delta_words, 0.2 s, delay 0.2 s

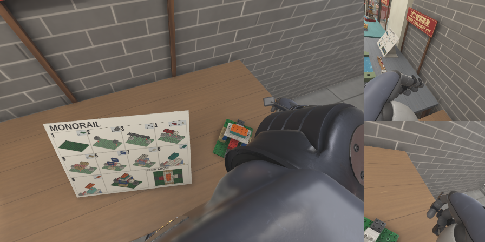R 318 515 358, -12 98 15, 44 -9 90, 36, tips 15 12 112, 15 82 113, 6 44 74, -10 40 66, -22 39 60. L -521 121 -24, -17 56 81, 99 8 15, 96, tips 15 12 123, 21 -106 124, 4 -106 125, -13 -107 122, -28 -104 102. Base. Head -40 56. Camera 681, 0 83 56, 100 0 0

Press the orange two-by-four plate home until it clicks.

done
